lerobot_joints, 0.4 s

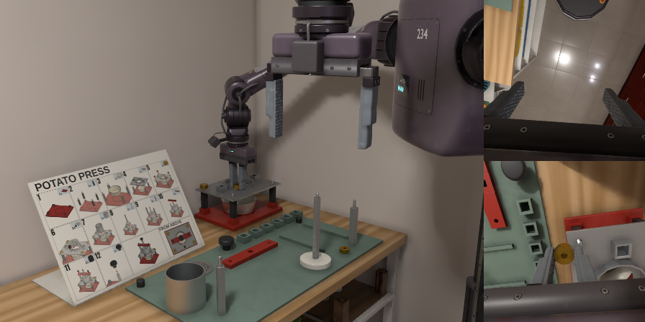R joints 92 77 -122 76 -61 8 -129, 407 -561 151, 0 1 -100, 63 -78 -1, 26. L joints 167 51 -143 123 -82 41 -165, 377 277 483, 0 0 -100, -78 62 0, 110. Torso joints 926. Base. Camera 530 888 615, -9 -96 -26, -100 10 -1
{"right_j1.pos": 92.3, "right_j2.pos": 77.3, "right_j3.pos": -121.8, "right_j4.pos": 75.6, "right_j5.pos": -61.1, "right_j6.pos": 7.9, "right_j7.pos": -128.9, "right_grip.pos": 23, "left_j1.pos": 166.9, "left_j2.pos": 51.0, "left_j3.pos": -143.4, "left_j4.pos": 122.9, "left_j5.pos": -81.6, "left_j6.pos": 41.2, "left_j7.pos": -165.0, "left_grip.pos": 100, "t1.pos": 925.6, "forward.pos": 0.0, "left.pos": 0.0, "turn_left.pos": 0.0}

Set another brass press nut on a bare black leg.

{"right_j1.pos": 91.8, "right_j2.pos": 76.1, "right_j3.pos": -122.1, "right_j4.pos": 71.6, "right_j5.pos": -60.7, "right_j6.pos": 9.8, "right_j7.pos": -133.8, "right_grip.pos": 0, "left_j1.pos": 167.1, "left_j2.pos": 51.1, "left_j3.pos": -143.4, "left_j4.pos": 123.0, "left_j5.pos": -81.7, "left_j6.pos": 41.2, "left_j7.pos": -165.1, "left_grip.pos": 100, "t1.pos": 925.6, "forward.pos": 0.0, "left.pos": 0.0, "turn_left.pos": 0.0}
